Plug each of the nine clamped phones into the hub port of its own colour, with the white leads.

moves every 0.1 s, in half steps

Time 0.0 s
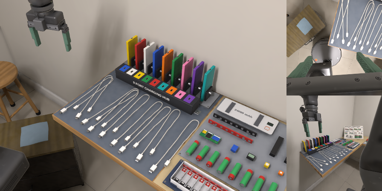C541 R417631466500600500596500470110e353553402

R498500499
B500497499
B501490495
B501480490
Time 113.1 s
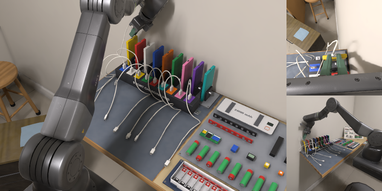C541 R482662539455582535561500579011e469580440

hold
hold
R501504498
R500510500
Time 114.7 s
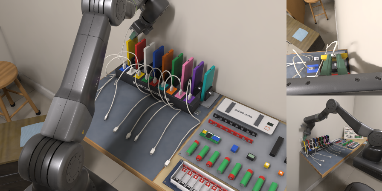C541 R482666539454581536561499579011e469582441

R499510497
R499502497496500498511
R499500497
hold
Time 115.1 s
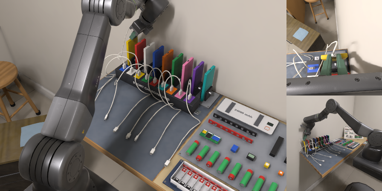C541 R482666539454582535561500579015e469582441

hold
hold
hold
R502494496
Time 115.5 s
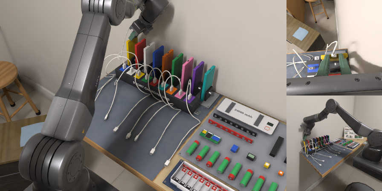C541 R482666539455582535561500579022e469582441

R507486490
R511476479
R501464458
R483456436498500499500
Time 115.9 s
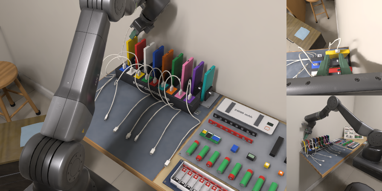C541 R482660534455582535561500579022e469577438

R459454417488506496500
R439460407476516495500
R432468399462526492500
R437474393449532490500
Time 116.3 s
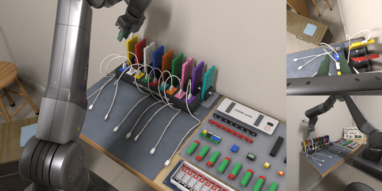C541 R470653514463590523572512569022e460560425

R453488383444536488500
R471506374440538486500
R492524369437540487500
R507534369437540487500
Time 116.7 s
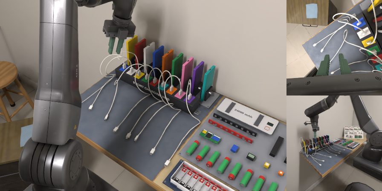C541 R466655487474596491589528537022e452553417

R516540369437540487500
R518540370437540487500
R517542372437542487500
R516544374437542487500
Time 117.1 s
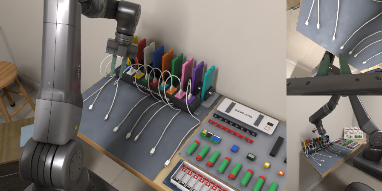C541 R469664461475587458596526496022e453554419

R514550377437540487500
R510560386437538487500
R500578406441536489500
R490590430449532490500
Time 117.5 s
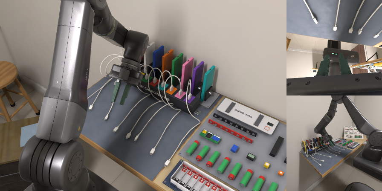C541 R470678439466565432592508462022e460564429

R486586455466522492500
R486572471482512496500
R489552481492506498500
R492534489498502499500
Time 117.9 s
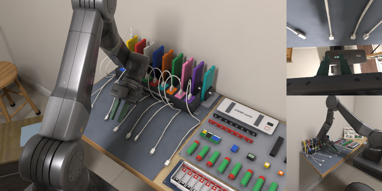C541 R468692434462557427589500454022e464577439

R496518496
hold
hold
hold
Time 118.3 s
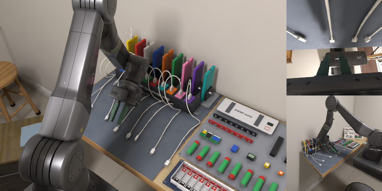C541 R467694434462557427589500454022e463578440

R501498498
hold
hold
hold
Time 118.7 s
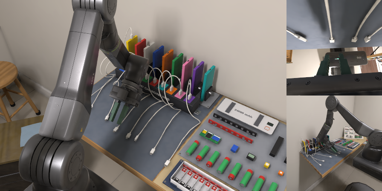C541 R467693434462557427589500454022e463578440

hold
hold
hold
hold
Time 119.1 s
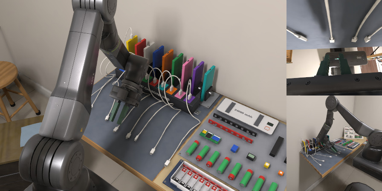C541 R467693434462557427589500454022e463578440

hold
R500508500
R500518500500502500500
R499526502500504500500
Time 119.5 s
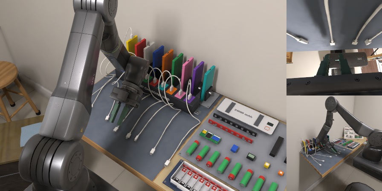C541 R467696434462557428588500453022e464580441

R500530500500504500500
R500530500
R498526499500502500500
R498518499
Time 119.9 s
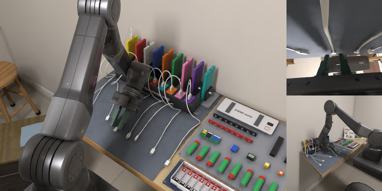C541 R467702435460557428587500451022e465585444

R501512498
hold
hold
R499498497500500500478
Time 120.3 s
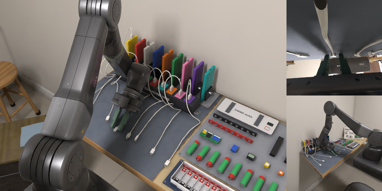C541 R467703435460557428587500451022e466586445

hold
hold
hold
hold
hold
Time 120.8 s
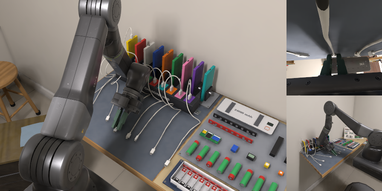C541 R467703435460557428587500451011e466586445

R502484501
R504466502502500501500
R506444505506496501500
R508426511513492502500
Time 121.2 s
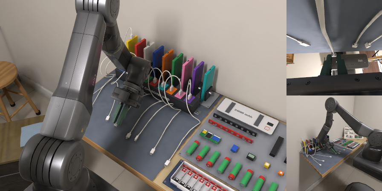C541 R468695436461559429588502453011e465581442

R508406520527482504500
R512398530540474509500
R514402554548466511500
R515416577553464511500
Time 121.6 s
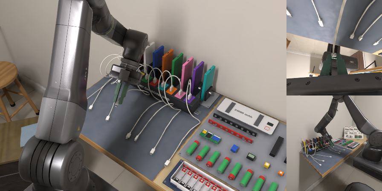C541 R471675445470576443595519475011e459562427

R515432599556462512500
R517444609559462511500
R517452614559460511500
R516452615559460511500
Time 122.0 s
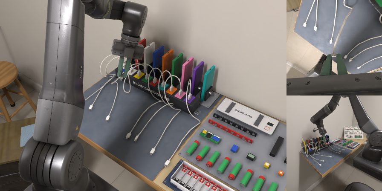C541 R474663469475592471594530514011e456554418

R517454614561462512500
R519452614561462512500
R520454613561462512500
R521458615561460512500
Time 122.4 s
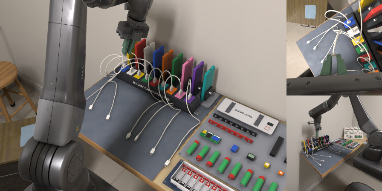C541 R478653494469595505582524552011e458554417

R525466615561460512500
R532478616559462511500
R541502612550468512500
R547524604540476509500
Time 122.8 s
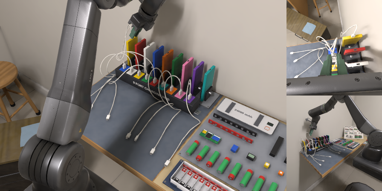C541 R485650518457585530563504577011e466561424

R545538585524488505500
R533540563
R521538539502500501500
R513534520
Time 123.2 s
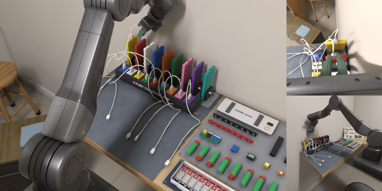C541 R491659531455582534560500580011e473575434

R506524505
R502514501
hold
hold
